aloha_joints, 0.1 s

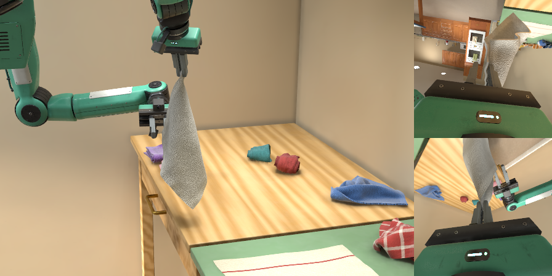R joints 116 35 -129 126 78 -32 -148, 494 -65 553, 22 44 -87, -88 47 1, 3. L joints 5 9 -15 96 85 -86 99, 449 13 371, -16 -95 -26, 99 -17 0, 24. Torso joints 885. Base. Camera 153 -1532 846, 25 92 -30, 96 -27 0
[0.087, 0.165, -0.266, 1.672, 1.479, -1.499, 1.731, 0.21, 2.027, 0.614, -2.254, 2.191, 1.363, -0.564, -2.583, 0.03, 0.885, 0.000, 0.000, 0.000]

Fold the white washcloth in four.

[0.083, 0.160, -0.272, 1.673, 1.473, -1.493, 1.731, 0.21, 2.027, 0.615, -2.254, 2.191, 1.365, -0.563, -2.586, 0.04, 0.885, 0.000, 0.000, 0.000]
